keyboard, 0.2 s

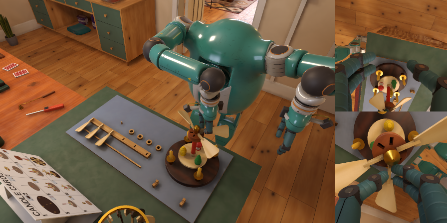R 143 611 546, 5 99 10, -9 -9 99, 3, tips 0 -12 145, 12 7 146, -12 9 147. L 358 544 426, 0 100 0, -43 0 -90, 50, tips 0 34 145, 12 -33 147, -12 -33 147. Base. Camera 850, 0 69 72, 100 0 0

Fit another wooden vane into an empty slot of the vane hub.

R> a1 f3 l1 x3
